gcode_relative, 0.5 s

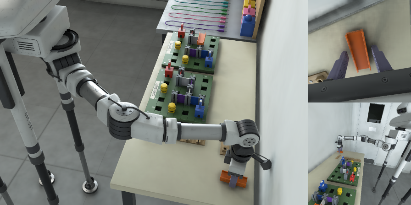R 883 -172 841, 0 0 -100, -14 -99 0, 50. Base. Camera 760 -872 1807, -16 71 -69, 98 22 0

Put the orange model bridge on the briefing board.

G91 G1 X0.1 Y-0.1 Z-4.9 A0.0 B0.0 C-0.6 S9.9
